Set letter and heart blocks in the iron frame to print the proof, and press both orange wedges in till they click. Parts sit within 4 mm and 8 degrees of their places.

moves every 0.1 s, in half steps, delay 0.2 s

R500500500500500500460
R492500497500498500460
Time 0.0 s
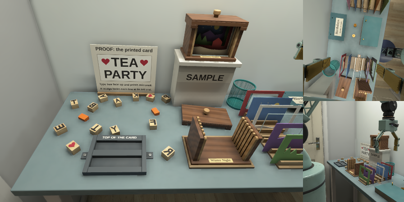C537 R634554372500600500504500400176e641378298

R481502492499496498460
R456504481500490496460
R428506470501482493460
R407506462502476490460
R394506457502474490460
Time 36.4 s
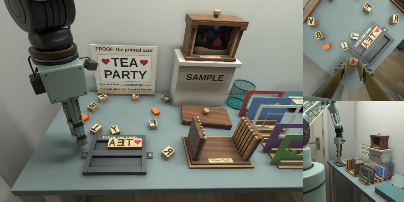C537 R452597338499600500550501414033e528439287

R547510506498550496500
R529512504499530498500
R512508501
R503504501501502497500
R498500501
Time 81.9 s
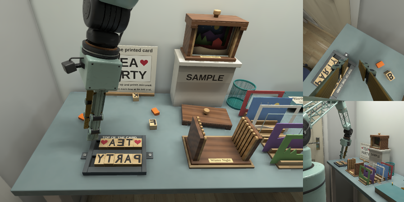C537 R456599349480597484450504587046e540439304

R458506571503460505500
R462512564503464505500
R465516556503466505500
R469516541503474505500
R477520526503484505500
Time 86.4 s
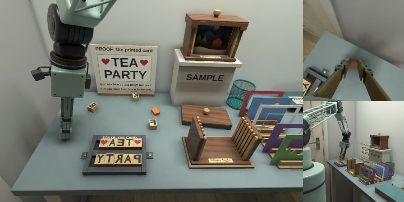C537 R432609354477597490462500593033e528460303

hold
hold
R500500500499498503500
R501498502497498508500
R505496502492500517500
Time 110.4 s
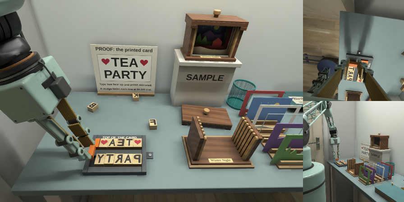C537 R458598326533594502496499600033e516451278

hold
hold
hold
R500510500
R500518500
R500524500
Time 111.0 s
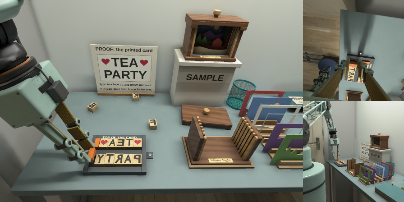C537 R458599325534594502496500600033e515453278

R500520500
R500516500
R500512500
hold
R500502500
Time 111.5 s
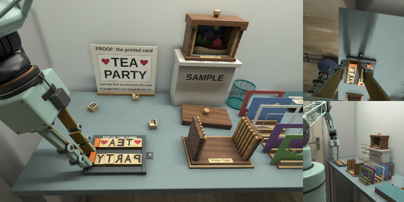C537 R458604325535594502496500600033e514457279

hold
R500500500498500501500
hold
R500500500
R500500500500500500514
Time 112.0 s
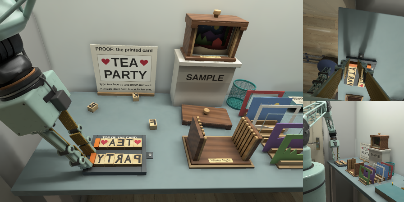C537 R458605325534594501496500600033e514457279

R500500500
hold
hold
hold
hold
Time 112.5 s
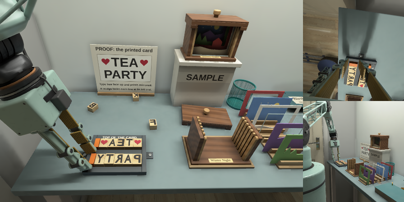C537 R458605325534594501496500600047e514457279

R500498500
R500488500
R500476500501500502460
R503472501500500518460
R507476501499500536460
R513484500498500543460
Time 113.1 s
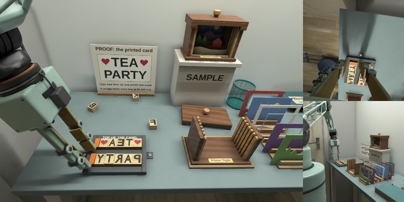C537 R457602325532595501496500600047e515455279

R508496498497500541470
R504504500497500530500
R505506502497500517500
R501508502
R500508500
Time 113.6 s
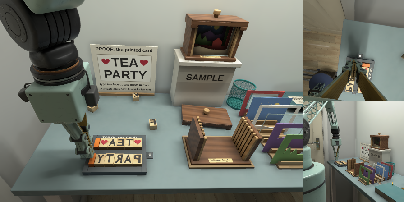C537 R460601325501600500495500600000e528432281

R500506500
R500506500
R500508500
R500506500
R500508500
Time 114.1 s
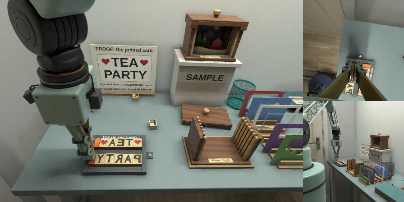C537 R460603325500600500496500600000e529432282

R500510500
R500512500
R500514500
R500518500
R500522500
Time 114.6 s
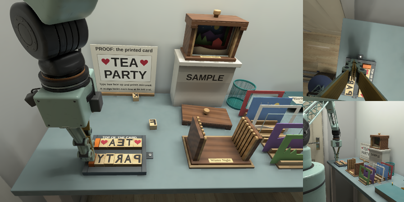C537 R460605325500600500496500600000e528434283

R500524500
hold
hold
R500508500
R500492500
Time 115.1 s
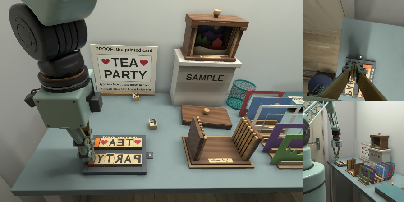C537 R460605325501600500495500600000e528435283

R500480500501502502500
R500468500500502500540
R499448498500500500540
R498426492500500500540
R503408474500500500540
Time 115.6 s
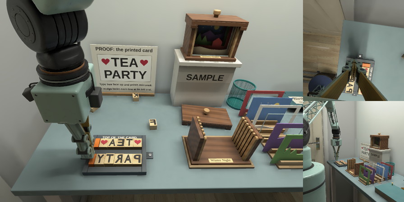C537 R460600325500600500496500600000e530431282

R503406459499500498540
R502414453499500498540
R501428455499500498540
R502452466498500496540
R500472480496500497535
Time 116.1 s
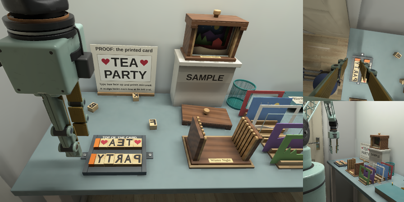C537 R460577316499600501496499600058e537415273

R500488491
hold
hold
R498502501
hold
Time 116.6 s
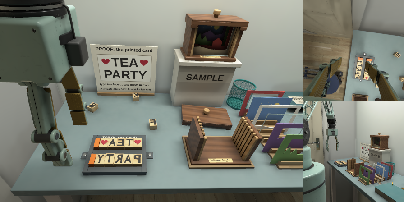C537 R460571312500600500496500600100e539410269

hold
hold
hold
hold
hold
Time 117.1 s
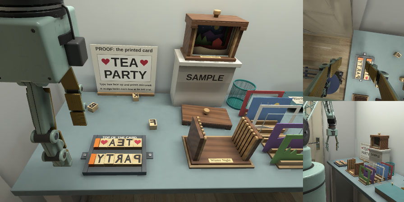C537 R460571313500600499496501600100e539410269

hold
hold
hold
hold
hold
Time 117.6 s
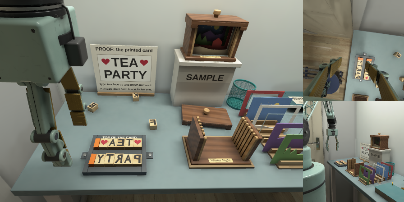C537 R460571313500600499496501600100e539410269

done
